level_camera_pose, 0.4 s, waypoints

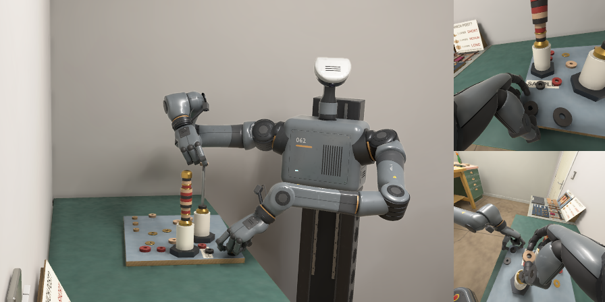R -56 391 1840, 42 91 7, 3 7 -100, 11, tips 17 27 108, 26 64 109, 6 44 65, -13 42 58. L 44 618 1717, -22 90 37, 78 -7 62, 28, tips 17 -16 108, 27 -77 109, 6 -44 75, -13 -40 67. Camera 648, 1 18 98, 100 -4 0
R486598710542591507503507400011t500500500i500500500m500500500r500500500 L511655679478590537578493562028t500500500i500500500m500500500r500500500

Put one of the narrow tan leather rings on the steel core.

R486615710542591507503507400000t501502499i500496498 Lt500501500
